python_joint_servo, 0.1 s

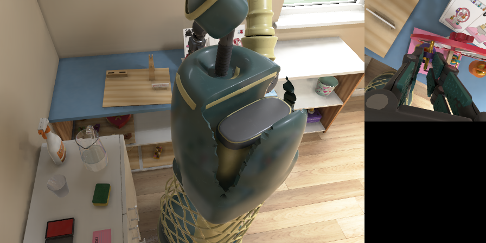R joints 148 17 0 133 -99 -14 96, 590 -302 273, 26 -5 -96, -18 -98 0, 18. Torso joints 749. Base. Camera -452 505 1230, 53 -38 -76, -56 -83 3
arm.servo_j([2.585, 0.298, -0.009, 2.323, -1.728, -0.248, 1.673])
arm.gripper.move(0.018)
torso.move(0.749)
base.move(0.000, 0.000, 0.000)

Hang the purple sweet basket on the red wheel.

arm.servo_j([2.585, 0.301, -0.009, 2.325, -1.734, -0.250, 1.677])
arm.gripper.move(0.034)
